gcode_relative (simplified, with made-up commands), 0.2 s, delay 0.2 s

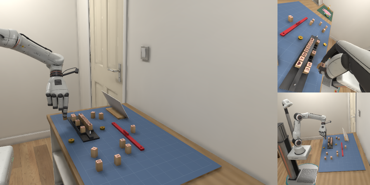R 431 220 86, 1 0 -100, -3 -100 -1, 4, tips 22 47 176, 23 83 178, 9 61 94, -14 58 83, -30 58 76. Base. Camera 344 -891 489, 41 87 -26, 91 -42 3

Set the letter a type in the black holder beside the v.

G91 G1 X15.6 Y-28.3 Z2.4 A0.4 B0.1 C-19.4 S0.0
M100 (middle) 0.1 0.9 -0.9
M100 (ring) 0.0 1.2 0.2
M100 (little) -0.4 0.6 -1.1
